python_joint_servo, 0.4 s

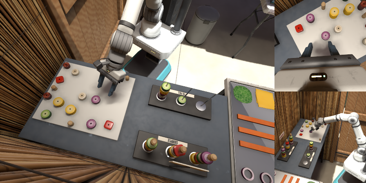R joints -17 22 97 -19 32 -148, 683 152 89, 53 -2 -85, -3 -100 0, 54. Torso joints 348. Camera 857 415 665, -39 -22 -89, -60 80 6
arm.servo_j([-0.300, 0.388, 1.689, -0.337, 0.554, -2.577])
arm.gripper.move(0.054)
torso.move(0.348)

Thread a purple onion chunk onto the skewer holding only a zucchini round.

arm.servo_j([-0.241, 0.487, 1.604, -0.331, 0.539, -2.591])
